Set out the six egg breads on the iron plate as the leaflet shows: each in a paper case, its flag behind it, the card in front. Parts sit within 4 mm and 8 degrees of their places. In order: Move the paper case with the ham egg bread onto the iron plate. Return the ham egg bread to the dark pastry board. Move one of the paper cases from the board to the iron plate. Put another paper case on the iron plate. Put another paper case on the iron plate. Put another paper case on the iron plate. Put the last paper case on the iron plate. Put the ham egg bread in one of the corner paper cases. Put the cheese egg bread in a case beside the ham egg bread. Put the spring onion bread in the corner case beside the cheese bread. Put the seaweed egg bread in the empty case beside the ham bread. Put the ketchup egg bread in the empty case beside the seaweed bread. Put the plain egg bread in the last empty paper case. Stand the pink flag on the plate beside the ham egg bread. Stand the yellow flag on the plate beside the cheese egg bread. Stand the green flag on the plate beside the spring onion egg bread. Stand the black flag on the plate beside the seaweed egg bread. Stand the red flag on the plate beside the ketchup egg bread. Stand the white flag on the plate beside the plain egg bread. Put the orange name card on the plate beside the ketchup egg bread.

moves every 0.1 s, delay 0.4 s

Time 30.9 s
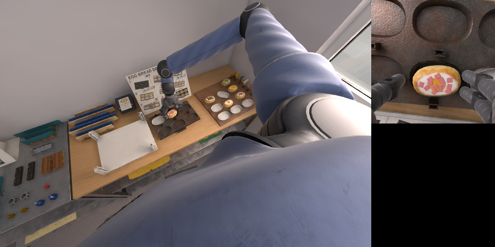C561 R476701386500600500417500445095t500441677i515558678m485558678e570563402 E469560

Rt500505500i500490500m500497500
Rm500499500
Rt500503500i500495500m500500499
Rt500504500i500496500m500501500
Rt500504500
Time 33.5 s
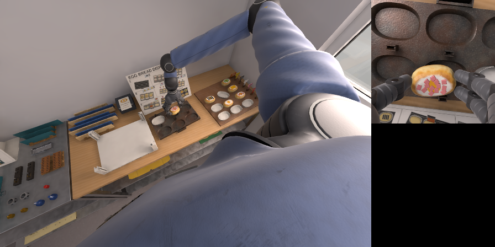C561 R482693390500600500417500445071t500453676i515545678m485548678e578557401 E469560

R541498530500501499500t500501500e536498486
R541497532e530497487
R539499533501501499500e527496488
R537498535501501500500e523496489
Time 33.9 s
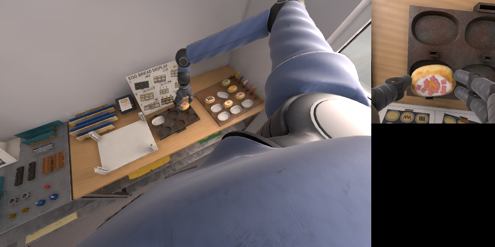C560 R501693400499600500416499446071t500453676i515545678m485549678e596555396 E469560

R535498537500501500500e518498491
R533498538e514499492
R531498538501501499500t500501500e510500494
R524497531e503498498
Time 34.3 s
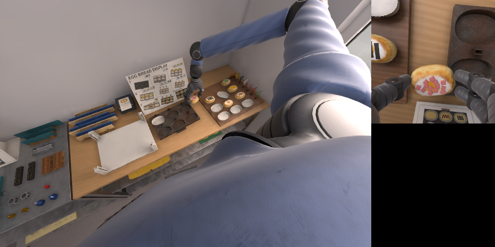C561 R518692415500600500415500447072t500453677i515545678m485549678e610553390 E469560

R517499521
R510497512501501500500
hold
hold
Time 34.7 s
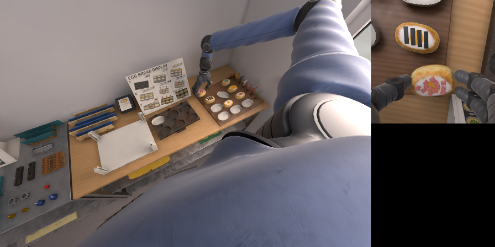C561 R533692433500600500415500448072t500453677i515545678m485549678e616552387 E469560

hold
hold
hold
hold
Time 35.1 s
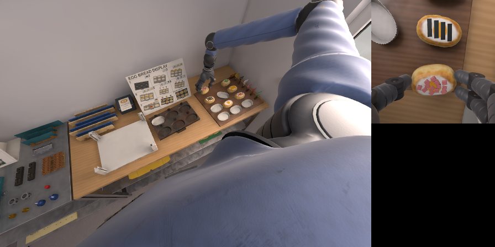C561 R539693439500600500414500448072t500452677i515545678m485549678e618553386 E469560

R500508499
R499517499
R499518498
R500513498
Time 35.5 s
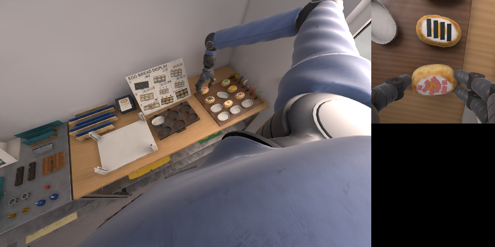C561 R538693439500600500414500448072t500452677i515545678m485549678e618553386 E469560

R500506499t500498500i500502500m500502500
Rt500492500i500508500m500506500
Rt500489500i500512500m500509500
Rt500490500i500511500
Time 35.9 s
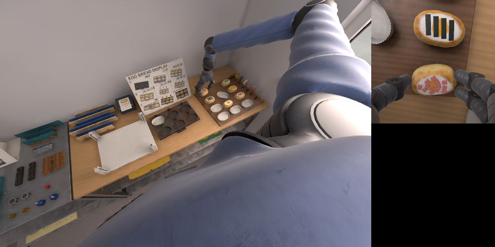C561 R538699439500600500414500448072t500452677i515545678m485549678e615555387 E469560

Rt500494500
Rt500498500i500503500
hold
hold
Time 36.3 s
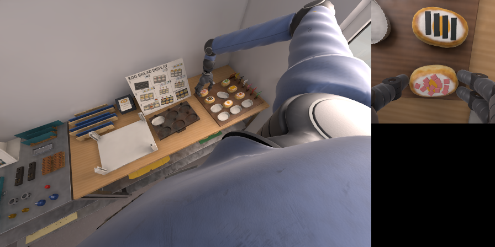C561 R538701439500600500414500448084t500446677i515552678m485554678e615556387 E469560

hold
hold
hold
R499497498
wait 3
R500489499
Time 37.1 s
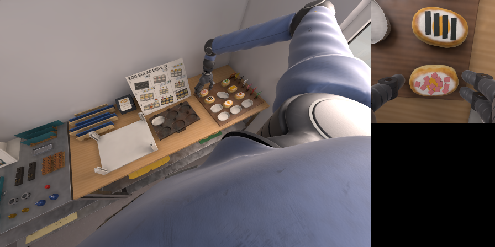C561 R538701439500600500414500448095t500440677i515558678m485558678e615556387 E469560

R502481498t500497500i500503500m500503500
R506481498500503500500
R512486497500507500500
R520487495500512500500
R525488494500515500500e518495489
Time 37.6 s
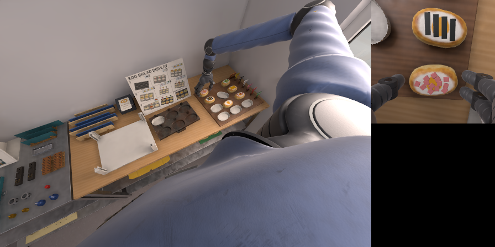C561 R538700439500600500414500448095t500440677i515558678m485558678e616556387 E469560

R529490494499517500500
R530493493499517500500
R531497493500517500500
R530498494500517500500
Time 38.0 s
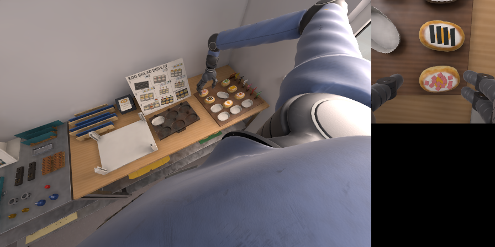C561 R544693438500600501410500457100t500438677i515561678m485560678e623554383 E469560

R531500493500517499500
R530501494500517499500
R529501494500517500500
R527500494500516500500
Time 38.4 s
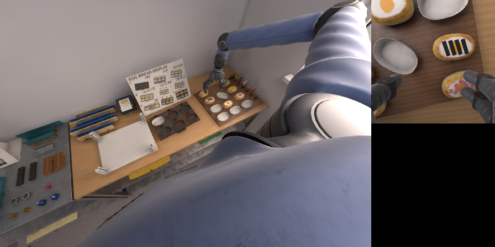C561 R557692436500600500402500482100t500438677i515561678m485560678e633554376 E469560

R521500495500512500500
R514499496500508500500
R507499497500504500500
hold
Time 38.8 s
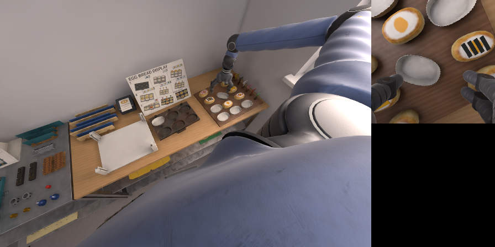C561 R570693434500600500400500509100t500438677i515561678m485560678e641554369 E469560

hold
hold
R499510498
R499521498500501499500
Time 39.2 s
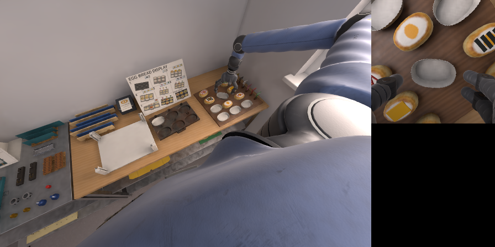C561 R577694433500600500403500522100t500438677i515561678m485560678e645554366 E469560

R499523499
R498517499
R500509498
hold
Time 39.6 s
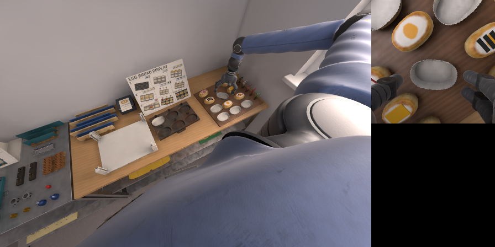C560 R577697433500600500403500523100t500438677i515561678m485560678e645555366 E469560

hold
Rt500506500i500497500m500496500
Rt500507500i500496500m500495500
Rm500495500
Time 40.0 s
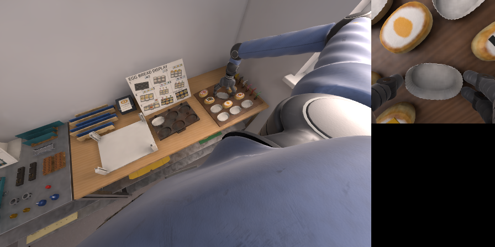C561 R577704433501600499403501523100t500438677i515561678m485560678e642558368 E469560

Rt500497500i500496500m500499500
R499498499t500497500i500500499
Rt500501500i500499500m500497500
Ri500499500
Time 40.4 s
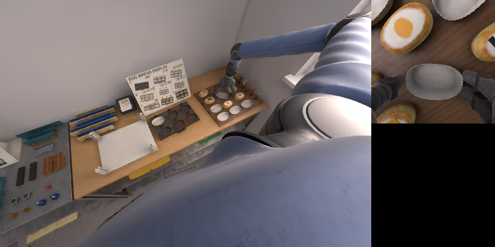C561 R577704433501600500403501523093t500442677i515558678m485558678e642558368 E469560

Rt500504500i500498500m500497500
Rm500497500
Ri500498500
Ri500498500m500496500
R499497498
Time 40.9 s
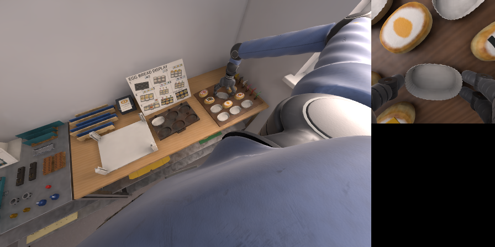C561 R577704433501600500403501523093t500441677i515557678m485557678e642558368 E469560

R498488497t500503500
R494478496501499500500
R487474493500497501500
R478475489500495501500
R469477485500493500500e493494507
R462480482499492500500
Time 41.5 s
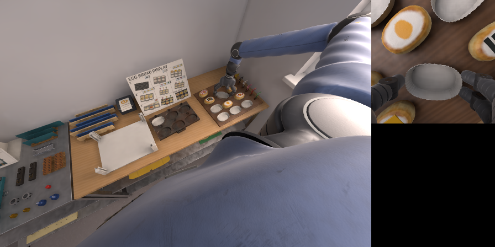C561 R576701432500600500403500523092t500441677i515556678m485556678e642557368 E469560

R457486481499491500500
R455493479500490500500
R453495478500489501500
R452496477499489501500e476501519
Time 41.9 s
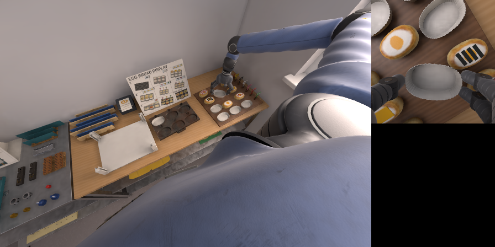C560 R565691427499600500401499514092t500441677i515556678m485556678e643555368 E469560

R451496477499490501500e474500520
R452496478500490501500e471503520
R451498477500489501500e470503520
R452501478499489501500
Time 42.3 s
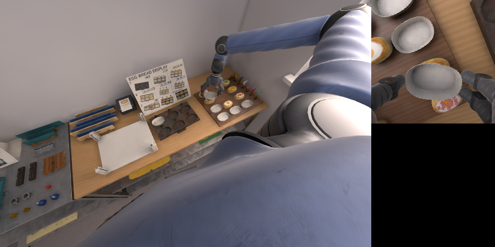C561 R545688418499600500400499499092t500441677i515556678m485556678e636555374 E469560

R453504478499490501500
R453506478500490501500
R452505478500490501500e463508518
R452506477500489501500e460505518
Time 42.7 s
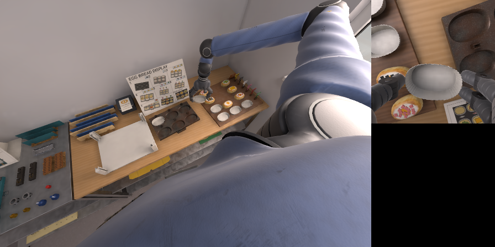C561 R524688409498600499402498483092t500441677i515556678m485556678e623555383 E469560

R453506477500489501500e459507516
R453505477500490501500e460509514
R453505478500490501500e459509513
R456505480500491501500e461508511
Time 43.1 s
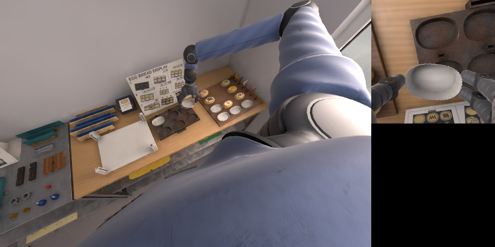C561 R503690399497600499405497468092t500441677i515556678m485556678e606558392 E469560

R467503485500493501500
R478501489500495501500
R489500493500497501500
hold
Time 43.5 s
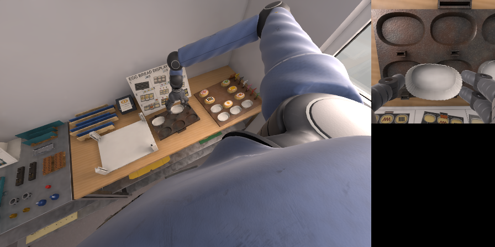C561 R483693390496600498412496453092t500441677i515556678m485556678e586561399 E469560

hold
hold
R499507498
R499514498500499500500
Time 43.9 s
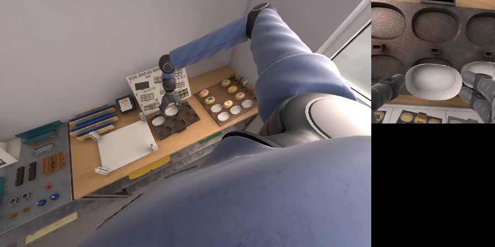C561 R475694386496600498415495447092t500441677i515556678m485556678e577563401 E469560

R500516498
R500513499
R500510499
R500508499m500498500
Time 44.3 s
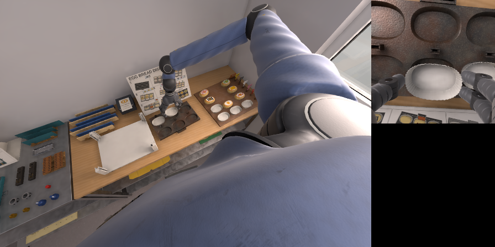C561 R475697386496600497415495447092t500441677i515556678m485556678e576564401 E469560

R499504499t500501500i500499500m500499500
Rt500499500i500501500m500501500
Rt500498500i500502500m500502500
Rt500497500i500504500m500503500
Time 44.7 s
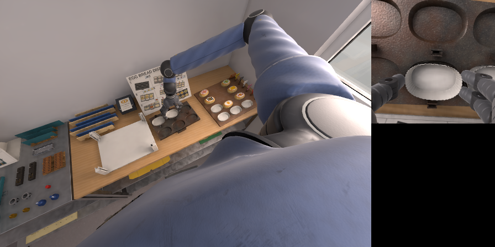C561 R475703386496600497416495447092t500441677i515556678m485556678e575568400 E469560

R500499498i500503500
Rt500499500m500503500
hold
hold
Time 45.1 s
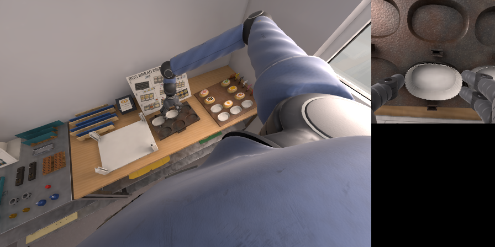C561 R475704386495600497416495447095t500440677i515557678m485557678e575569400 E469560

hold
R500489499e501494500
R502482499t500499500i500501500m500501500e504489500
R508484500
R517491501500501499500
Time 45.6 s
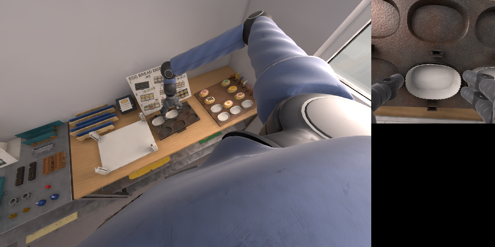C561 R475704386495600497416495447099t500439677i515560678m485560678e575569400 E469560

R530492504500502499500i500501500
R540493506500502500500
R548492508500503500500e549492486
R551492508500503499500e550490484
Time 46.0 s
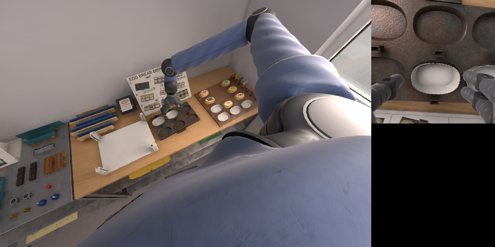C561 R478699386496600498416495447100t500438677i515560678m485560678e578566400 E469560

R552491508500503499500e550491481
R553492507500503499500e548490479
R553493507500504499500
R552494508500504499500
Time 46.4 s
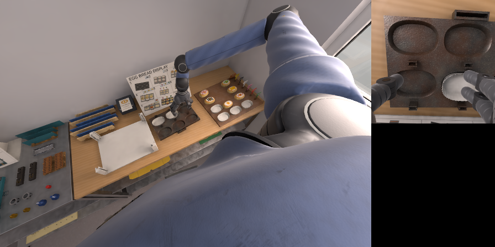C561 R496696390496600498413495450100t500438677i515561678m485561678e594563396 E469560

R553496508500503499500
R552496508500503499500
R553496508501503499500e540493471
R553497508501503499500e538493470
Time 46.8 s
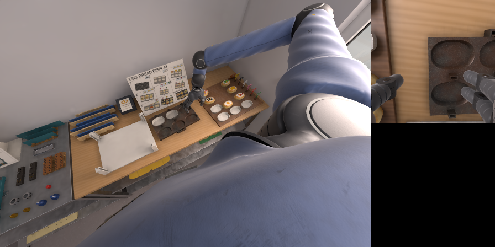C561 R519693394496600498411496455100t500438677i515561678m485561678e616559387 E469560

R553497508500503499500e537494469
R553497508500504499500
R553497508501504499500
R552496508501503499500
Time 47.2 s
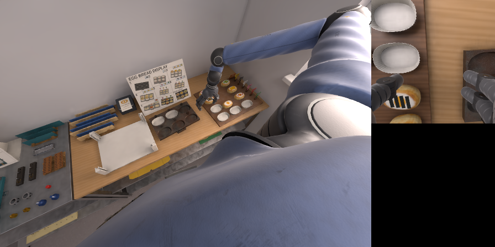C561 R542692399497600499409497459100t500438677i515561678m485561678e635556374 E469560

R553497508500503499500
R552497508500503499500
R552498509501503499500
R553499508501504499500
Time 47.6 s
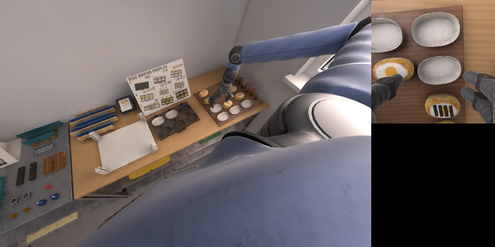C560 R566691403498600499407498464100t500438677i515561678m485561678e651554360 E469560

R553501507500504499500
R553502508500503499500
R551503509501503499500
R548503508501503499500
